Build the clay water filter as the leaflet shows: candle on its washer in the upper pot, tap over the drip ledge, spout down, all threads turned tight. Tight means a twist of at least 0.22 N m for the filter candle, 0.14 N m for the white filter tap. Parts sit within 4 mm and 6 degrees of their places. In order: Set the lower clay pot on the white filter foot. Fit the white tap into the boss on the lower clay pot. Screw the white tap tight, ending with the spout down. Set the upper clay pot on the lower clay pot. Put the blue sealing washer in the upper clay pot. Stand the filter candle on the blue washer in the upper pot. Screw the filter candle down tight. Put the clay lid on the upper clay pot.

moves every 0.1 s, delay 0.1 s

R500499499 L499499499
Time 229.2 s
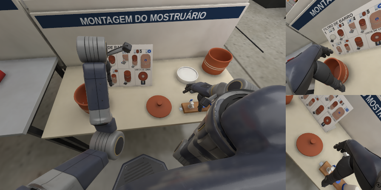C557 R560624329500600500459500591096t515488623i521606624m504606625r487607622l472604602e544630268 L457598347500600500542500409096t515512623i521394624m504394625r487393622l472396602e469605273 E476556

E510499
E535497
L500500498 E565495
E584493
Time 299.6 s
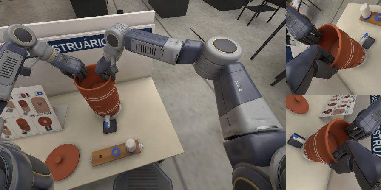C555 R461603352518596520402519498003t514539624i519557626m504558625r488560622l473564609e550550319 L419604351484597520401484499004t515462624i521443626m504443625r487439621l473436609e383579277 E500554

R501500499t500497500i499503500m500503500r500504500 Lt500503500i500497500m500497500r500496500l500496500
Rt500495500i499504500m500504500r500505500l499505500 Lt500505500i500496500m500496500r500495500l500495500
Rt501487500i501511499m500511500r500512500l500510500 Lt500513500i500488499m500488499r500487500l499488500
Rt501486500i502511499m500508499r500510500l500511500 Lt500514500i500488500m500488500r500489500
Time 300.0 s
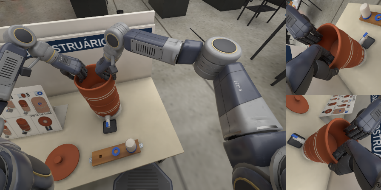C555 R461604352519596519402519499011t514535624i517561626m504562625r488565622l473568609e550550320 L419604351484597520401484499012t515466624i521439626m504439625r488434621l473431609e383579277 E500554

Ri502510500m500508500l500506500 Lr500493500l500494500
Ri503505500m500504500r499501500l500501500 Li500496500r500500501l500501500
Lr500502500
Rt500499500l500499500
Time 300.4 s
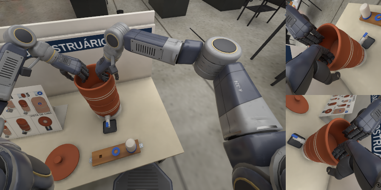C555 R461604352519596519402519499034t515522624i520572625m504572625r488574622l473576609e550550320 L419604351484597520401484499035t515478624i521428626m504428625r487426622l472424609e383579277 E500554

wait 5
R502499498 L502498499
hold
hold
hold
R501487499 L501487499e498490503
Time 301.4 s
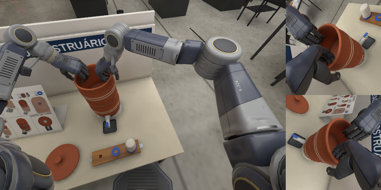C555 R461604352519596519402519499035t514522624i521572625m504572625r487573622l473575609e550550320 L419604351484597520401484499036t515478624i521427625m504428625r488427621l472425609e383579277 E500554

R501474499e499486499 L501475499e497483506
R502468497e499483498 L501468498e499481509
R503468492500499501500t501495500i500505500m500504500r500504500l500504500e501485498 L502467496499500500500t500505500i500496500m500496500r500496500l500496500e500481509
R504477476499497502500t501493500i500506500m500506500r500506500l500506500e511489498 L502473491498500500500t500513500i500488500m500487500r500487500l500488500
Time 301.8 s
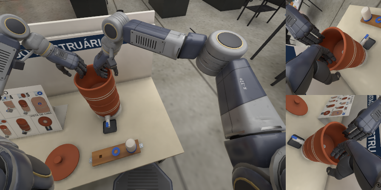C555 R461595351519596520402519499035t514522624i521572625m504572625r487573622l473575609e550545319 L419595351484597520401484499036t515478624i521427625m504428625r488427621l472425609e382573279 E500554

R506489458497495503500l500505500 L502483486496500500500t500516500i500485500m500485500r500486501l500485500
R507499446496493504500t500497500 L504490480496500500500r500488500e495491494
R506507439495492505500 L507494476496500499500e492490488
R505516437495491505500 L510497473496500499500e493496487
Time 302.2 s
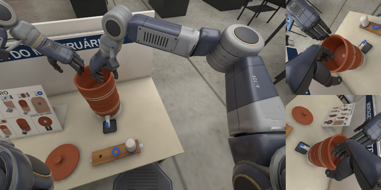C555 R462589335513598518402515491047t515516624i521578625m504578625r487579622l473581609e557543318 L420587345484598515401484500064t515493624i521413625m504414626r487413622l472410609e381568278 E500554

R504522439494489505500 L513500472496499499500e493496486
R502530443494488504500 L517503471497498500500e491494481
R501537448494488503500 L519504470499497500500e493498482
R500545455494488503500 L521505470501497499500e495507482
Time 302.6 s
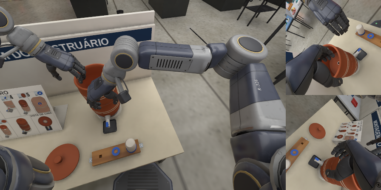C555 R463599309504599511404506474047t515515624i521578625m504578625r487579622l473581609e563550319 L425587334485598510401485499068t515495624i521412625m504412625r487411621l472409609e377565271 E500554

R499551462495489502500 L522506472502497499500
R499555469496490501500e491536498 L521506474503496499500
R499558475497492501500e491535496 L520506476504496499500
R500559480498493500500e493534495 L518506478504496500500
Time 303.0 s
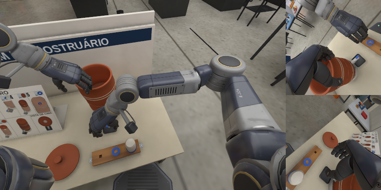C555 R463621292500600504409501458047t515515624i521578625m504578625r487579622l473581609e561565319 L434590322485598512401486493068t515495624i521412625m504412625r487411621l472409609e375569263 E500554

R501556484498494500500e493533493 L516506480504497500500
R501545489e495526493 L513504484503498500500
R501531493500498500500 L509502489502498500500
R501516496 L505501495
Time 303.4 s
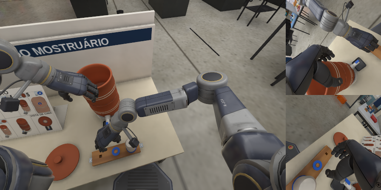C555 R462645285500600500413500451047t515515624i521578625m504578625r487579622l473581609e558578316 L441592314484597517402486488068t515495624i521412625m504412625r487411621l472409609e375572257 E500554

L502500498
hold
hold
Ri500501500
Rt500497501i500505501m500496498r500499500
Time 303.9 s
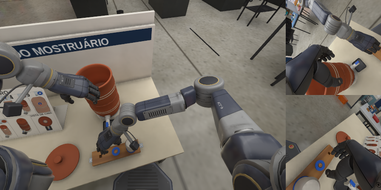C555 R462649284500600501414500449047t515515624i521578625m504578625r487579622l473581609e557581315 L442593312484597517402487487068t515495624i521412625m504412625r487411621l472409609e375573256 E500554

Rt500489502i498513502m500480488r501485494l501493499
Rt500480500i496521500m501467468r502466476l503475492
Rt500478498i495521498m502472458r502464457l506460472
Rt500482497i496515497m502485466r503477455l505466456
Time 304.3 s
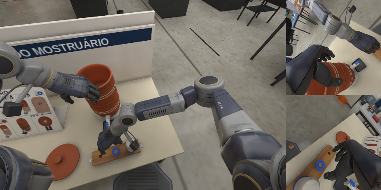C555 R462649284500600501414500449056t515501626i518595627m505551604r487554608l474564606e557581316 L442593312484597517402487487068t515495624i521412625m504412625r487411621l472409609e375573256 E500554

Rt500490498m501499482r502493471l503483461
Rm500499491l501497479
hold
Rm500499497r500500496l501501496
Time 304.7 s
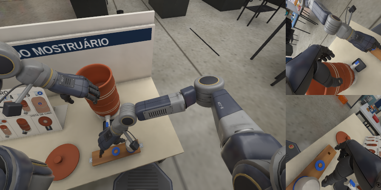C555 R462649284500600501414500449071t515488623i515604624m506544576r490540570l479538563e557581316 L442593312484597517402487487068t515495624i521412625m504412625r487411621l472409609e375573256 E500554

Rl500501497
Rt500503501i500499500
R501502499t500513501i500491501
R501506499t500511501i500488501
